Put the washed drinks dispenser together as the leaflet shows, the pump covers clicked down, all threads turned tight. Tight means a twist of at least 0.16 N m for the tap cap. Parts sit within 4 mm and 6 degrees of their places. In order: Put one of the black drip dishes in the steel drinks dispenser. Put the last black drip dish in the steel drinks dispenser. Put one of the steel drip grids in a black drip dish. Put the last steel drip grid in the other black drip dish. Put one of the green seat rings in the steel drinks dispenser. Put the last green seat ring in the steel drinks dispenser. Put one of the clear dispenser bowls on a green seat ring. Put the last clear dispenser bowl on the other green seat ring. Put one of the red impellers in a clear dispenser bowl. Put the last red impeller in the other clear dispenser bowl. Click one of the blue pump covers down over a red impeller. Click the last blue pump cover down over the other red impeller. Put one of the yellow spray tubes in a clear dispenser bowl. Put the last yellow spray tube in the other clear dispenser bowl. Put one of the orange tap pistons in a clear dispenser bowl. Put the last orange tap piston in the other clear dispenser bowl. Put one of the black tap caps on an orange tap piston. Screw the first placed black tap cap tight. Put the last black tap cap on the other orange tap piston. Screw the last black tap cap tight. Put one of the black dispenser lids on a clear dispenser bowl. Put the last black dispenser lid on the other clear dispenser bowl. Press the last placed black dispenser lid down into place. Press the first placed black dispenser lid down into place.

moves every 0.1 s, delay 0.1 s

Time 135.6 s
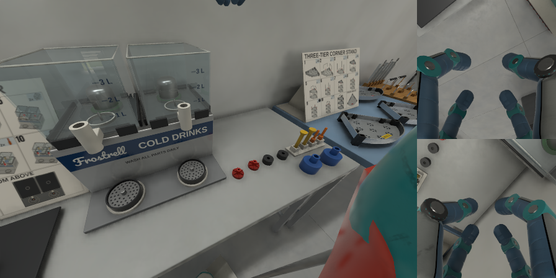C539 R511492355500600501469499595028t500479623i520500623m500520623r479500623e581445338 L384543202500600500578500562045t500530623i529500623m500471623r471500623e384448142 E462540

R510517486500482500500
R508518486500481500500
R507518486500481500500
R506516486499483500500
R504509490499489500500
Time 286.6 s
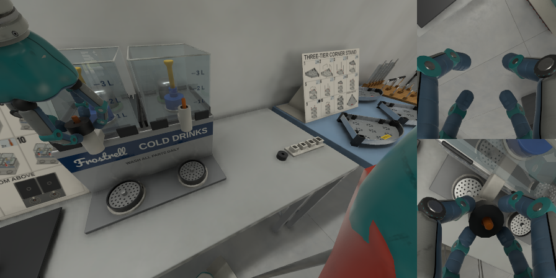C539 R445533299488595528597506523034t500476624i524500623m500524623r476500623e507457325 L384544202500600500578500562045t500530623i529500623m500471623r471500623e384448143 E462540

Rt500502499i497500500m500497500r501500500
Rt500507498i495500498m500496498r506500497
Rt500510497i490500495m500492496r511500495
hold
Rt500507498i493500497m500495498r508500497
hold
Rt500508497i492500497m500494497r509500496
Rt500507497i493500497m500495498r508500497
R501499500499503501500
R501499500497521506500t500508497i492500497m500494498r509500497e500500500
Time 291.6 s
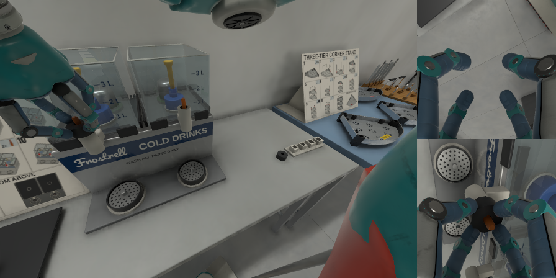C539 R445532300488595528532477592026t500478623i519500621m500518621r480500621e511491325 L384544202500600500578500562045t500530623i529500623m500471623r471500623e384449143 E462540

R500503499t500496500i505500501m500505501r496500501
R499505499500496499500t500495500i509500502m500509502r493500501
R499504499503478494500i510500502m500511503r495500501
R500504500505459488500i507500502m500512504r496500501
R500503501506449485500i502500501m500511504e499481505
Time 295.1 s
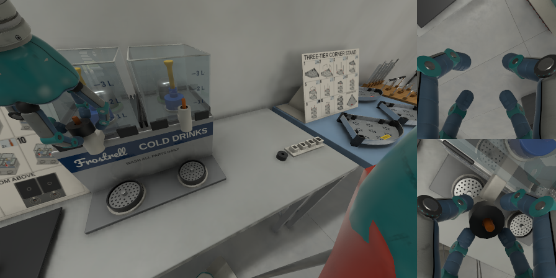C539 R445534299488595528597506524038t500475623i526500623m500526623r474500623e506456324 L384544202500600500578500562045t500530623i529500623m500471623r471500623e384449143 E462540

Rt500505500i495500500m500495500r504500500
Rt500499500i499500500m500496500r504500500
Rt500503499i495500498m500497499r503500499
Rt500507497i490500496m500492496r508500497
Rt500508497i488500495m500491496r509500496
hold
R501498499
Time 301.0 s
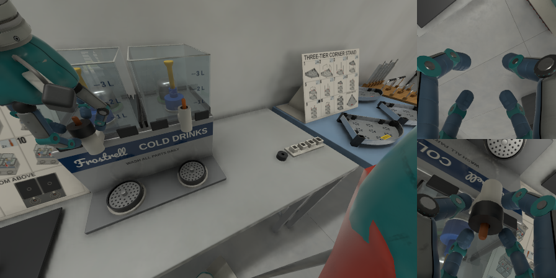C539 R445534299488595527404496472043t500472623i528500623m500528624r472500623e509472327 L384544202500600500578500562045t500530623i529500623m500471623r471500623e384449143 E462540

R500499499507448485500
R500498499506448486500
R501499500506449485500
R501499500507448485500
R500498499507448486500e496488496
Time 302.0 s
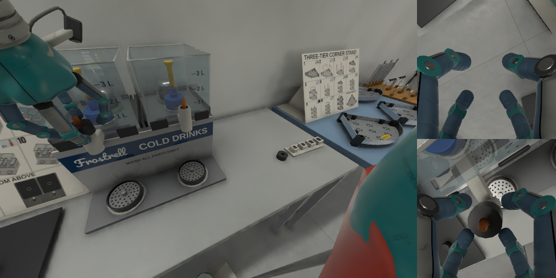C539 R445534300488595528564528429043t500472623i528500623m500528624r472500623e507461325 L384544202500600500578500562045t500530623i529500623m500471623r471500623e384449143 E462540

R500498499507448485500
R501499499507449485500
R501499499506452487500e498492497
R500499500503469492500
hold
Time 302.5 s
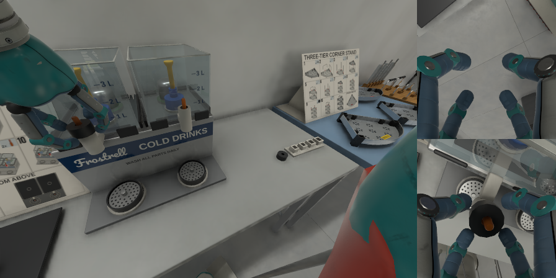C539 R445534299488595528599508515043t500472623i528500623m500528624r472500623e506457324 L384544202500600500578500562045t500530623i529500623m500471623r471500623e384449143 E462540

R501499500
Rt500503500i496500500m500494499r504500500
Rt500509500i495500500r505500500
Rt500507501i495500500m500494500r505500500
Rt500504500i495500500m500495500r505500500
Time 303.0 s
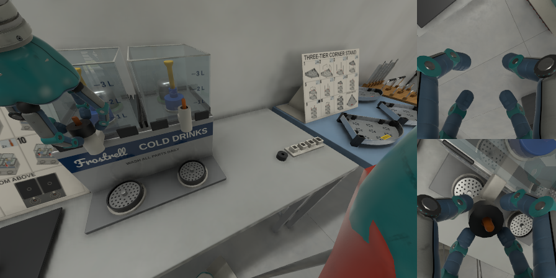C539 R445534299488595527597505524033t500477623i525500623m500524623r475500623e506457324 L384544202500600500578500562045t500530623i529500623m500471623r471500623e384449143 E462540

Rt500498500i495500500m500496500r505500500
Rt500503499i498500499m500498499r502500499
Rt500507497i494500497m500493497r506500497
Rt500511496i489500495m500489495r511500495
Rt500509497i491500496m500491496r509500496
Rt500507498i493500498m500493497r507500498
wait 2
Ri493500497
R501498499500503501500
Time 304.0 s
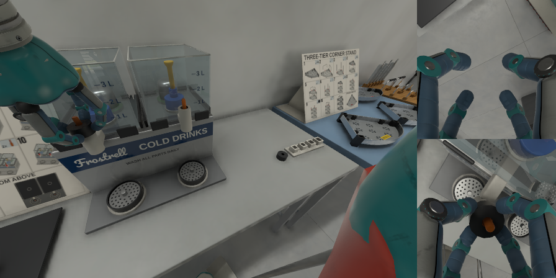C539 R445534299488595527597505524029t500478623i522500623m500521623r478500623e506457324 L384544202500600500578500562045t500530623i529500623m500471623r471500623e384449143 E462540

R501498499498521506500
R501498499495541511500
R500498500493550514500
R500498500493552515500e502504502
R500498499494552515500
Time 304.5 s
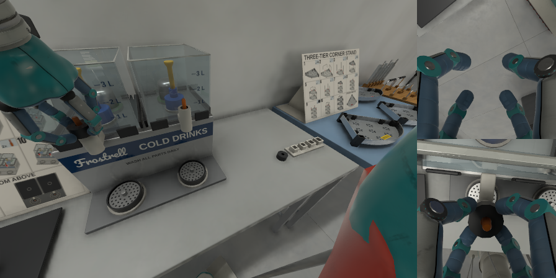C539 R445534299488596527592521466029t500478624i521500622m500520622r478500623e507459325 L384544202500600500578500562045t500530623i529500623m500471623r471500623e384448143 E462540

R501499499494552515500t500507497i495499498r507499497
R500499500493552515500
R500499500493552515500
R501499500493553515500t500508497i495499499r508499497
R500499500494552515500i496499499r508499497
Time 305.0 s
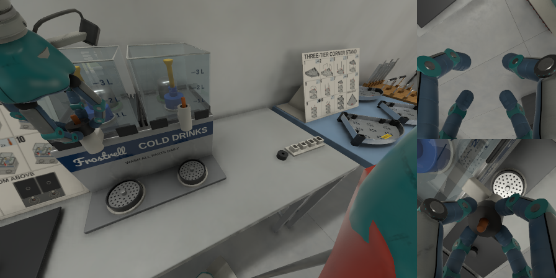C539 R445533299489596527517528406029t500478624i521500622m500521622r478500623e507462326 L384543202500600500578500562045t500530623i529500623m500471623r471500623e384448142 E462540

R501499500494552515500i496499499r508499497
R501499499494552515500t500507497i496499499r507499497e501508501
R501500499494552515500i496499500r508499497
R500500499494552516500t500507497i495499499m499490497r509499496
R500500499493552516500t500506497i495499499m499491497r509499496
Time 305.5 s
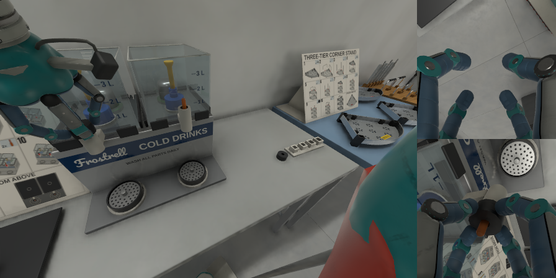C539 R445534300488596527426510433029t500480623i521500622m500522623r478500623e508468327 L384544202500600500578500562045t500530623i529500623m500471623r471500623e384449143 E462540

R500500499493552516500t500507497i493499498m499489496r510499496
R500500499493551515500i492499497m499487494r510499496e502512501
R500500499493550514500t500508497i491499497m499486494r510499496
R500501500495538511500i491499497m499488495r509499496
R501501500497526508500i491499497m499488495
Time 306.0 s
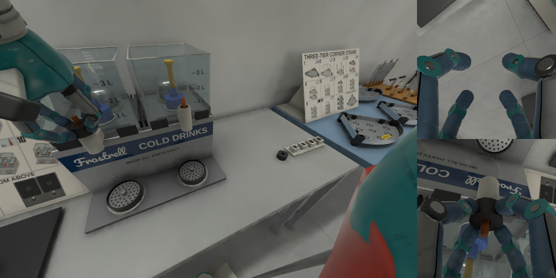C539 R444533299487595527403482519029t500479623i521500622m500521623r480500622e510474328 L384543202500600500578500562045t500530623i529500623m500471623r471500623e384448143 E462540

R501502499497519506500r508499497
R500502499497517505500t500509496i490499496r506499498
R500502499497518505500
R500502500497518505500
R500502501497518505500t500505498i493499497m500493498r502499500
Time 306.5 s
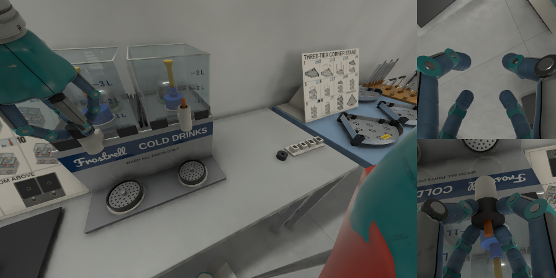C539 R445533299487595528418474551025t500480623i522500623m500519622r482500621e510478328 L384543202500600500578500562045t500530623i529500623m500471623r471500623e384448143 E462540

R500503501497518505500e500504499
R501503500497518505500t500507497i491499497r504499499
R501503500497518504500
R501503500497518504500t500508497i492499497m501494498r505499499
R500503500497518505500t500509496i490499496m501492497r507499498
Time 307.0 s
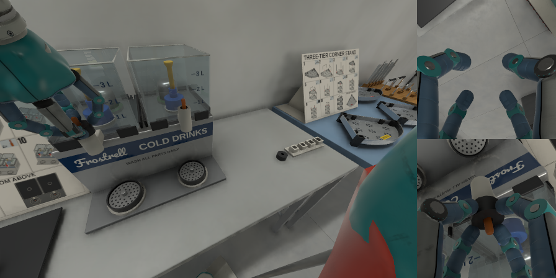C539 R445533299487595528441470575026t500480623i521500623m500519622r480500621e510480328 L384544202500600500578500562045t500530623i529500623m500471623r471500623e384449143 E462540

R500503501498517505500i490499496m501490496r508499497
R500503502498518505500
R500503503497518505500
R501503503497518505500t500506498m501489496r509499497
R501503503497518504500
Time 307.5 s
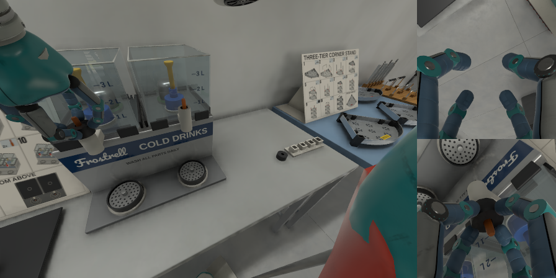C539 R444533299486595528471469590025t500482622i520500622m500520622r479500622e510484327 L384544202500600500578500562045t500530623i529500623m500471623r471500623e384449143 E462540

R501503502497520505500
R500503501495532509500e501511498
R500503501494542511500t500507497i490499496m501492497r507499497
R500504501496530508500
R500504501498512503500t500508496i493499497m501491496r509499496
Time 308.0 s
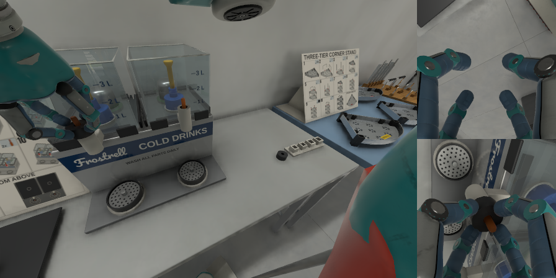C539 R444533299487595528525476594026t500480623i519500622m500519622r480500622e511488326 L384544202500600500578500562045t500530623i529500623m500471623r471500623e384449143 E462540

R501504502
Ri494499498m501490496
Rt500506498i496499499m501493498r507499498
R501503501t500502499i499500499m500498499r502500499
R501501501t500499500i501500500m500501500r499500500
Rt500498500i502500500m500502500r498500500
Rt500497500i503500500m500504500r497500500
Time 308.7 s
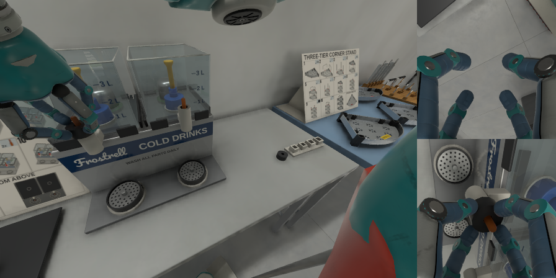C539 R445533299487595528530477593028t500479623i519500621m500520622r479500622e511489325 L384544202500600500578500562045t500530623i529500623m500471623r471500623e384448143 E462540

R501503501t500496500i505500501m500506501r496500500
R501505501501496499500t500495500i509500502m500508501r495500501
R501504500503478493500t500496500i511500503m500505501
R501504500506458486500i513500504
R500501501508448484500r498500500
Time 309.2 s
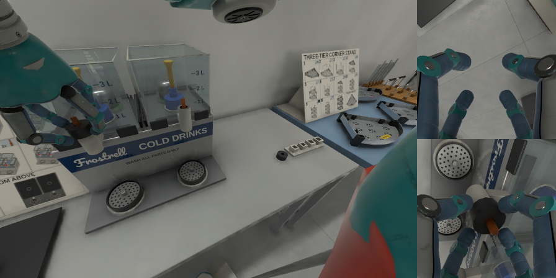C539 R445535299488595528498471596041t500473623i529500623m500527623r473500623e511487326 L384544202500600500578500562045t500530623i529500623m500471623r471500623e384448143 E462540

R500499499508446484500i501500500m500501500e498478504
R501498499507447484500i497500500r499500500
R501498500507447484500
R500499500507447484500
R500499499508447484500
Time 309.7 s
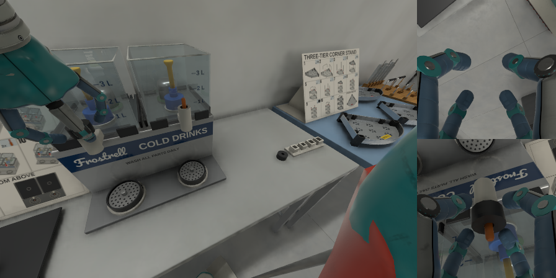C539 R445534299487595529419474552042t500472623i529500623m500528623r472500623e510479327 L384544202500600500578500562045t500530623i529500623m500471623r471500623e384448143 E462540

R501499499508447484500
R501498499507446484500e498482500
R501498500507446484500
R501499500507447484500
R501499499508447484500
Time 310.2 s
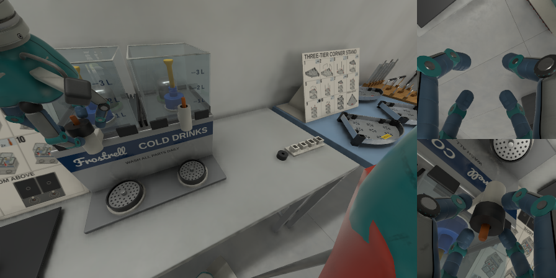C539 R445534299487595529410501456042t500472623i529500623m500528623r472500623e509470327 L384543202500600500578500562045t500530623i529500623m500471623r471500623e384448142 E462540

R500498500508446485500
R500499500507447485500
R501499500507447484500
R501499499508447484500e496487496
R500498499508446484500
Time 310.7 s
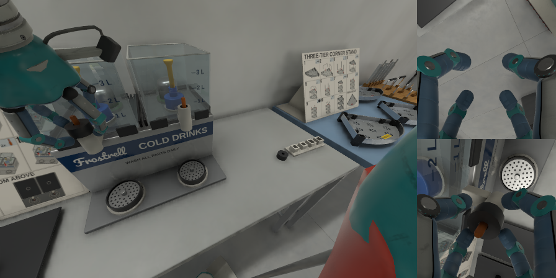C539 R445534299486595528490527404042t500472623i529500623m500528623r472500623e508465327 L384543202500600500578500562045t500530623i529500623m500471623r471500623e384449142 E462540

R500498499508446484500
R501499500507450485500
R501499500504469491500
hold
R500499499500498500500
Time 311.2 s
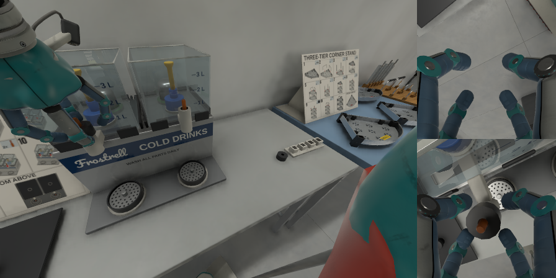C539 R445535299487595528565530430042t500472623i529500623m500528623r472500623e507460325 L384544202500600500578500562045t500530623i529500623m500471623r471500623e384449143 E462540

Rt500504500i495500500m500497500r504500500
Rm500496500
Rt500504500i494500500r505500500
Rt500504500i494500500m500496500r505500500
Rt500499500i495500500m500496500r505500500
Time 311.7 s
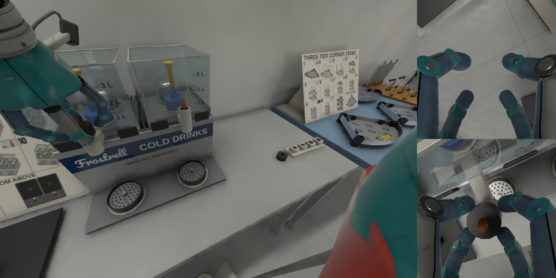C539 R445535299486595528565530430035t500476623i523500623m500524623r476500623e507460325 L384544202500600500578500562045t500530623i529500623m500471623r471500623e384449143 E462540

Rt500499500m500496501r499500500
Rt500501499i498500499m500498500r501500499
Rt500507498i492500496m500494497r508500497
Rt500511496i486500493m500489494r515500494
Rm500488495
hold
Ri486500494m500488495r514500494
Rt500511496i484500493m500487494r516500493
Rt500512495i483500492m500485493r518500492
Ri482500492m500484493
Rr518500492
Ri482500491
R501497499
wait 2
R500497499498520506500
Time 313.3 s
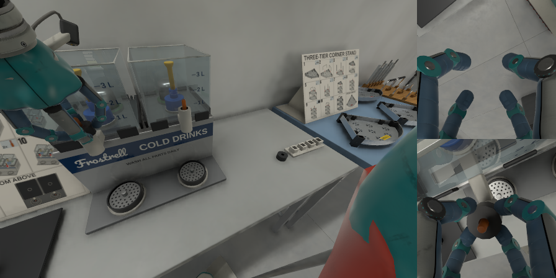C539 R445535299486595527565529430029t500478623i519500623m500520622r478500623e507460325 L384544202500600500578500562045t500530623i529500623m500471623r471500623e384449143 E462540

R500497499495540511500
R501498499493549514500e502506502
R499498501493548514500t500514493i485501492m500488494
R500498501495536510500
R500498501497524507500
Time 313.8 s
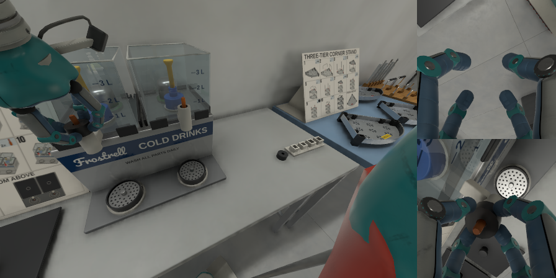C539 R445534299487595527500527404029t500477623i518500622m500519622r477500623e508463326 L384543202500600500578500562045t500530623i529500623m500471623r471500623e384448142 E462540

R501499500501493498500
Ri485500494m500490496r520500491
hold
hold
Ri483500492
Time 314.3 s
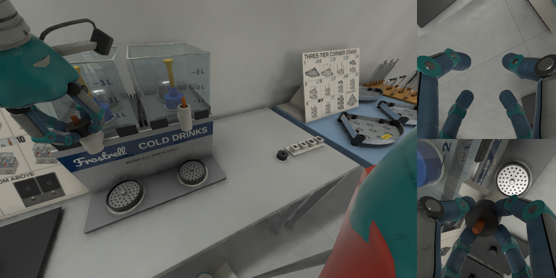C539 R445534299487595527502527404029t500476623i519500623m500519621r478500623e508463326 L384543202500600500578500562045t500530623i529500623m500471623r471500623e384448142 E462540

R500498500500502501500t500511496i489500495m500495498r514500494
R500498500499507503500
R500498499499512504500t500512495i488499495m500494498
R500498499499514504500t500514494i486499494m500492497r516499492
R501499499498514504500t500515493i484499492m500490496r518499491
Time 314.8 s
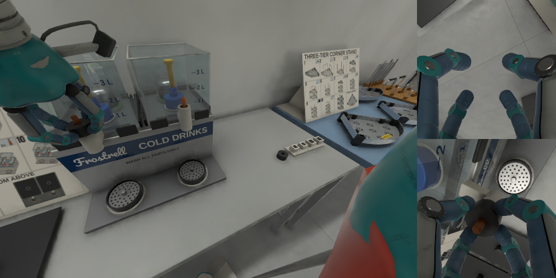C539 R445534299487595527492526404030t500476623i520500623m500519622r478500623e508463326 L384543202500600500578500562045t500530623i529500623m500471623r471500623e384448142 E462540

R501499499498514504500t500515493i482499492m500489496r519499491
R501499499499512503500i482499492m500488495r519499491 L501499499
R501499499499509503500i483499492r520499490
R501499500499507502500i484499493r520499491
R501499500500498499500
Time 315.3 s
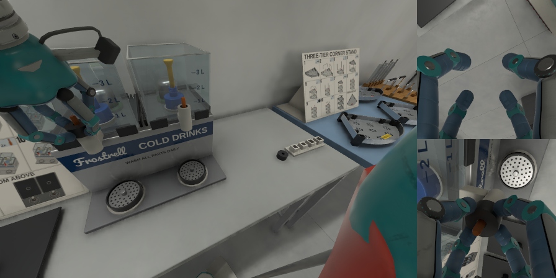C539 R445534299487595527470522407028t500477623i519500622m500519622r477500623e508465327 L384543202500600500578500562045t500530623i529500623m500471623r471500623e384448142 E462540

Ri484499493r521499490
hold
hold
hold
R500499499500505501500
R500499499499509503500
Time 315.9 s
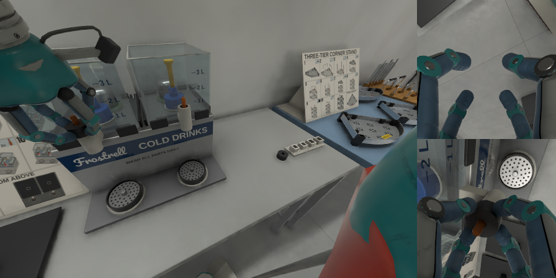C539 R445534299487596527474523406028t500478623i518500623m500519622r477500623e508465327 L384543202500600500578500562045t500530623i529500623m500471623r471500623e384448142 E462540

R500499500499510503500i485499493m499490496r521499490
R501499500499510503500i484499493m499490496r521499490
Ri484499492m499488495r522499489
R500499499500503501500t500511495i485499492m499486494r522499489
Ri485499493m499486494r522499489
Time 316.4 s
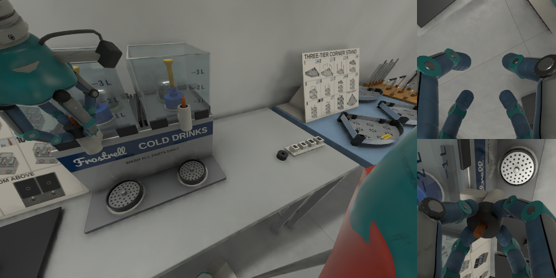C539 R445534299487595527460520410028t500480622i518500623m500521622r476500623e508466327 L384543202500600500578500562045t500530623i529500623m500471623r471500623e384448142 E462540

Ri485499493m499486494r522499489
Rt500508496i489500495m499489496r517500492
Rt500503499i496500499m500496499r506500498
R500499499t500499500i501500500m500501500r499500500
Rt500498500i502500500m500502500r498500500
Rt500497500i503500500m500503500r497500500
Rt500496500i504500500m500504500r497500500
hold
Ri506500500m500503500
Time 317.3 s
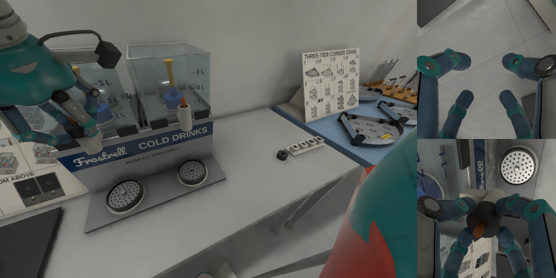C539 R445534299487595527459520411035t500476622i522500623m500524623r472500624e508466327 L384543202500600500578500562045t500530623i529500623m500471623r471500623e384448142 E462540

Rm500502500r500500499
Rt500498501i504500500m500502500
hold
hold
R502490497
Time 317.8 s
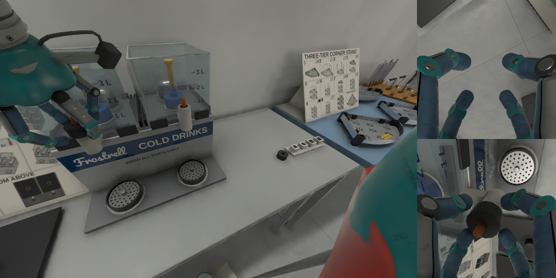C539 R445534299487595527459520411042t500472623i528500623m500528623r472500623e508466327 L384543202500600500578500562045t500530623i529500623m500471623r471500623e384448142 E462540

R504480495
R507476496
R511477500t500497500i503500500m500503500r497500500
R521476507499500500500
R531474514498500499500r498500500
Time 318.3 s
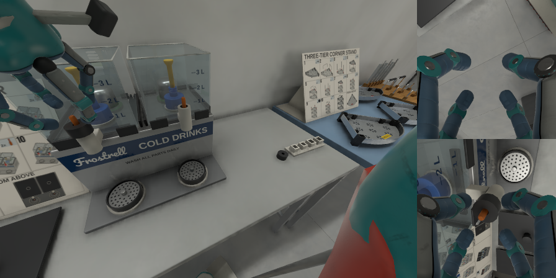C539 R448524298487595527459520411045t500471623i529500623m500529623r471500623e510461328 L384543202500600500578500562045t500530623i529500623m500471623r471500623e384448142 E462540

R538473519
R540473520498499498500
R542475522498499498500e546483517
R543478523498500498500e550484515
R545483524498500499500
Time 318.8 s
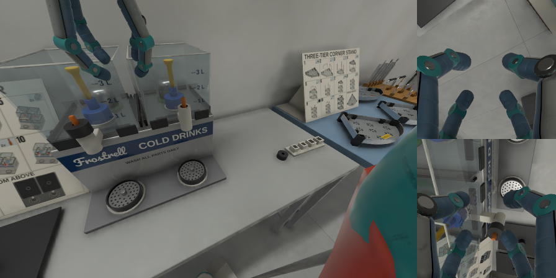C539 R469511309489596524460518410048t500469623i531500623m500531623r469500623e531452338 L384543202500600500578500562045t500530623i529500623m500471623r471500623e384448142 E462540

R545488525498499499500
R545493526498499498500
R546496527
R546499527499500498500
R546501527498500498500
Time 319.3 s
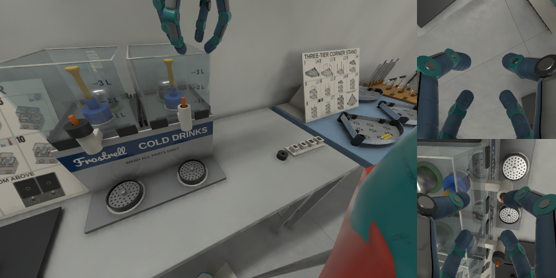C539 R494507323490597521462516409048t500469623i531500623m500531623r469500623e561449342 L384543202500600500578500562045t500530623i529500623m500471623r471500623e384448142 E462540

R545504527498499499500
R545507527498499499500
R545511525
R545514523498500498500
R544519519
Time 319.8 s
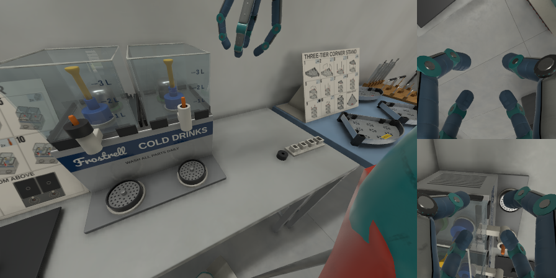C539 R520512339493598516463513408048t500469623i531500623m500531623r469500623e596450332 L384543202500600500578500562045t500530623i529500623m500471623r471500623e384448142 E462540

R543524516499500499500
R542529512498499499500
R539532508498499499500
R536537502498500499500
R532541498499500499500
